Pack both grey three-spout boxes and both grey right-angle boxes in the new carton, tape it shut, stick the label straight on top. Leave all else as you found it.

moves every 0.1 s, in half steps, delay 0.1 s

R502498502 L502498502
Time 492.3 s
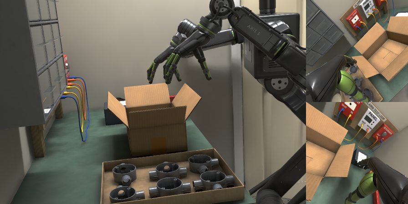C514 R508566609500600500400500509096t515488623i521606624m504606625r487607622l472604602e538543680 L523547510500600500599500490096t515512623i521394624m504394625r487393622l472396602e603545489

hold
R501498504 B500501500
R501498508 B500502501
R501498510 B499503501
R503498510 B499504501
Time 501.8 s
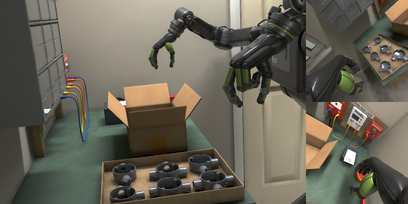C514 R508555630503600492400503507050t515515624i521579625m504579625r488580622l472582609e584537680 L548547434500600500600500502032t515477624i524430625m506430625r490460566l479461560e629546423

R517510466475496489500e506498503
R517506462473496488500e506500503
R522506458469496488500e508500503
R524504455466498485500e509494505
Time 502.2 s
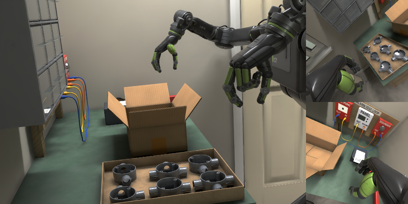C514 R512557622511596475401512502050t515515624i521579625m504579625r488580622l472582609e585536681 L548546434500600500600500502032t515477624i524430625m506430625r490460566l479461560e630545423

R526498451462500483500e509494505
R526490451460500481500e509496505
R526486451456502478500e511498506
R526480453453506476500e513500506
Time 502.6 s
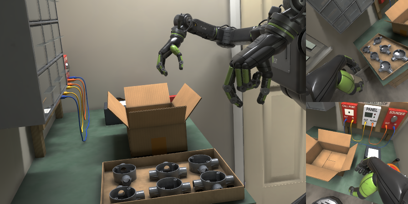C514 R518557610523583450403524496050t515515624i521579625m504579625r488580622l472582609e587535682 L548547434500600500600500502032t515477624i524430625m506430625r490460566l479461560e629546423

R524474455449508473500e513496506
R522464458447510471500e513496506
R515456464446514467500e513498506
R508452471444518465500e515500506
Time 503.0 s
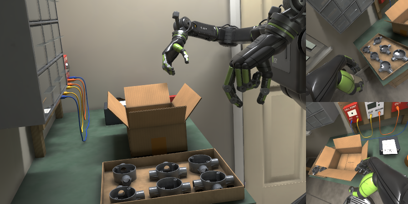C514 R523550599533553422409541489050t515514624i521579625m504579625r488580622l472582609e590535683 L548547434500600500600500502032t515477624i524430625m506430625r490460566l479461560e629546423

R499446480442520462500e515498506
R491444491441522458500e515496506
R479442503441526456500e515492506
R468444514439530454500e517496506
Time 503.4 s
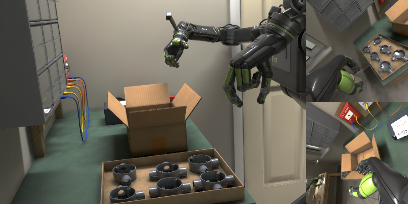C514 R523537593528505404422559480050t515514624i521579625m504579625r488580622l472582609e593534685 L548547434500600500600500502032t515477624i524430625m506430625r490460566l479461560e630545423

R458448527440532450500e517498506
R446458541439536444500e517498506
R431464554432542435500e512498504
R413472561425548424500e502500500
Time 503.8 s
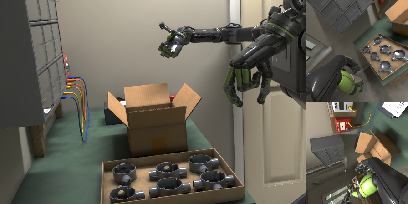C514 R512524598496456410442574466050t515514624i521579625m504579625r488580622l472582609e597534686 L548547434500600500600500502032t515477624i524430625m506430625r490460566l479461560e629546423

R408484555424546420500e486498496
R416496540427540424500
R428500529432534433500
R441502521433530439500
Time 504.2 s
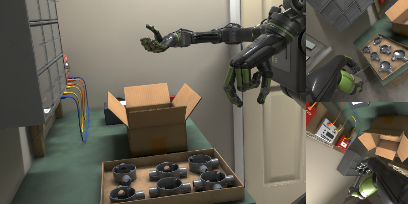C514 R491519612437437455471573438050t515514624i521579625m504579625r488580622l472582609e595533685 L548547434500600500600500502032t515477624i524430625m506430625r490460566l479461560e629546423

R449506518433530443500
R458510515432530447500e467496488
R466514514432530449500e466484485
R474514513431530453500e468480486
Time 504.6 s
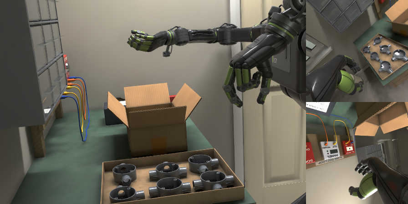C514 R477522618408460500481545413050t515514624i521579625m504579625r488580622l472582609e588533683 L548547434500600500600500502032t515477624i524430625m506430625r490460566l479461560e629546423

R481518510431530457500e470486486
R487520508432532461500e470490486
R493520505432534465500e472484484 Le500498500
R499518504435536469500e474484485
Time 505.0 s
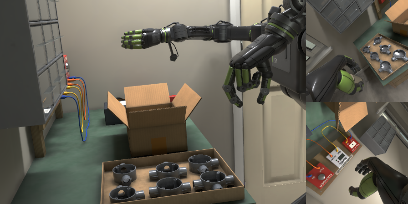C514 R472528621406502533467505406050t515514624i521579625m504579625r488580622l472582609e581529679 L548547434500600500600500502032t515477624i524430625m506430625r490460566l479461560e629546423

R505516505437536472500e474484483
R509518505439538474500e476482483
R511522507441540476500e480480485
R515524512442540478500e485480488
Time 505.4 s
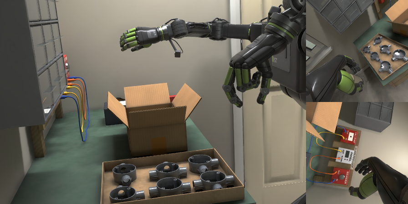C514 R473534622422542547441473424050t515514624i521579625m504579625r488580622l472582609e576525676 L548547434500600500600500502032t515477624i524430625m506430625r490460566l479461560e630545423

R518526518444542481500e489484491
R521534525446546479500e493484493
R523536527448546479500e493488493
R527538528452546480500e498490498
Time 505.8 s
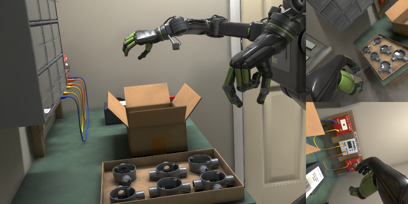C514 R477542626446572544416460462050t515514624i521579625m504579625r488580622l472582609e573522674 L548547434500600500600500502032t515477624i524430625m506430625r490460566l479461560e629546423

R528538530456546480500e497490496
R528536530458548480500e498494498
R531534528462546483500e502492500
R531530526468544486500e502494500
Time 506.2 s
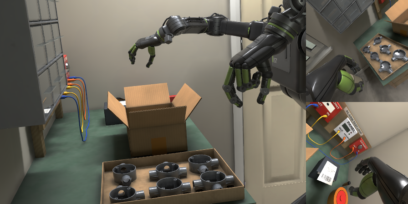C514 R484551631472591529405469508050t515514624i521579625m504579625r488580622l472582609e573520673 L548547434500600500600500502032t515477624i524430625m506430625r490460566l479461560e630545423

R531526524472542486500e502494500
R530522520475538487500e502492500
R528518518479536489500e502494500
R524516515483532490500e504496502
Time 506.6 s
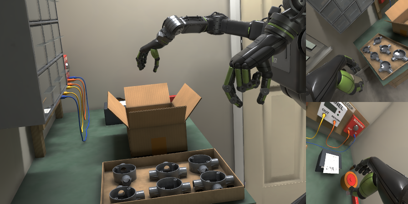C514 R491558636489598514411484543050t515514624i521579625m504579625r488580622l472582609e574518674 L548547434500600500600500502032t515477624i524430625m506430625r490460566l479461560e630545423

R523514513485528490500e504496502
R519508510489522493500e504496502
R515506508493518495500e500498500
R513504508494514497500e498498498
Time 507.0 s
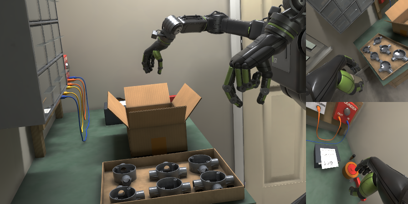C514 R496561638498600503422496562050t515514624i521579625m504579625r488580622l472582609e574518674 L548547434500600500600500502032t515477624i524430625m506430625r490460566l479461560e630545423

R509502505496510498500
R506500503496506498500
hold
hold
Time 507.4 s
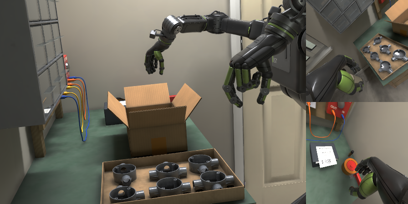C514 R498562639500600500427500569050t515514624i521579625m504579625r488580622l472582609e574517674 L548547434500600500600500502032t515477624i524430625m506430625r490460566l479461560e630545423

hold
hold
R502498502
hold
hold
R502498502
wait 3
L499498504500502500500
L497502506500504500500
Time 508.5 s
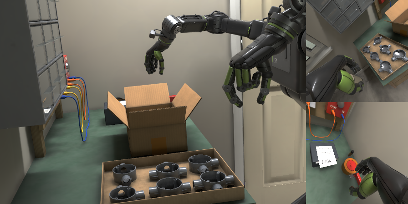C514 R498562639500600500427500569050t515514624i521579625m504579625r488580622l472582609e574517674 L548547434500600500600500502032t515477624i524430625m506430625r490460566l479461560e630545423

L495504509500506500500
L492506513500508500500e490504501
L488510517502512498500e486506500
L486512518502514498500e486506500
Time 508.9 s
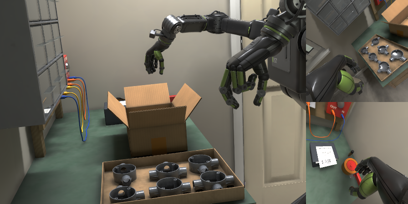C514 R498562639500600500427500569050t515514624i521579625m504579625r488580622l472582609e574517674 L546548436500600500600500497032t515477624i524430625m506430625r490460566l479461560e629545423

L483514522500516500500e490500499
L481516526502518500500e490500499
L480520528502520498500e484502500
L480520530502520500500e480504501
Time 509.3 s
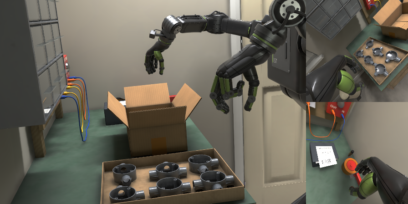C514 R498562639500600500427500569050t515514624i521579625m504579625r488580622l472582609e574518674 L542552441502600501599498484032t515477624i524430625m506430625r490460566l479461560e626546423

L478522531502522500500e482502500
L478522533502524500500e482502500
L479522536502524500500e482498500
L479524536502524500500e482496500
